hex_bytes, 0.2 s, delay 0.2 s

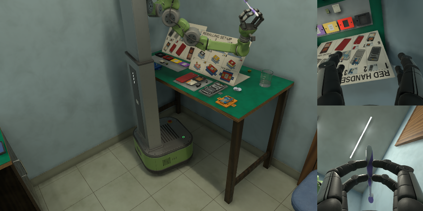R 477 291 1310, 8 -95 -29, 99 3 15, 9, tips 18 -13 130, 18 12 130, -18 11 130, -18 -12 131. L 62 498 2135, 1 100 0, -42 0 91, 126, tips 18 74 147, 18 -74 147, -18 -74 147, -18 74 147. Base. Camera 1585, -4 54 84, 100 8 0

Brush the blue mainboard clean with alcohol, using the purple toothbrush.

8008EB6D56BC4BE665FFF80080E7EA80080080080080D80F8008008008007FA7FE800800800000800800800800800800800800800800800800800800800
